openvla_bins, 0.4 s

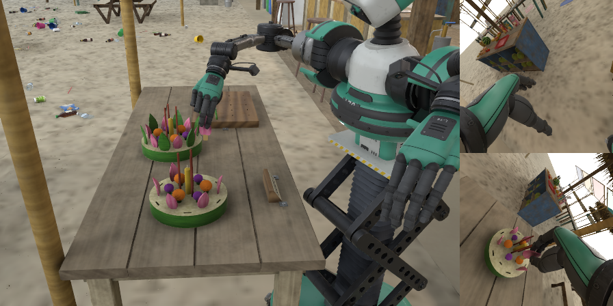R -68 -87 1104, -27 91 32, -12 30 -95, 5, tips 15 37 124, 23 57 126, 6 57 125, -10 42 59, -22 41 54. L 270 71 593, 0 89 45, 71 -32 62, 96, tips 15 12 123, 21 -106 124, 4 -106 125, -13 -107 122, -28 -104 102. Base. Camera 612, 0 -89 -45

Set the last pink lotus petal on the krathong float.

123 164 138 126 175 153 0 128 128 128 128 128 128 128 128 128 128 128 128 128 128 128 128 128 128 128 128 128 255 128 128 128 128 128 128 128 128 128 128 128 128 128 128 128 128 128 128
